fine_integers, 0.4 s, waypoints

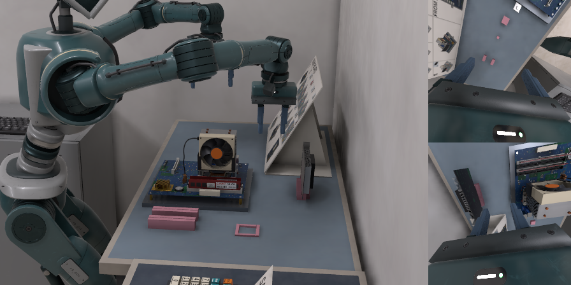R 526 -210 185, -1 6 -100, -97 24 2, 46. L 449 145 222, 1 0 -100, -99 10 -1, 103. Base. Camera 15 -1738 708, 22 92 -33, 97 -23 0
52577,-21050,18549,-19115,24514,839,4571,44907,14480,22210,-20988,23286,-132,10307,0,0,0

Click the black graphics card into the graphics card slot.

61042,-22619,16349,-17972,25058,1142,4571,44505,15396,21410,-21124,23248,90,10307,-9,-3,-2
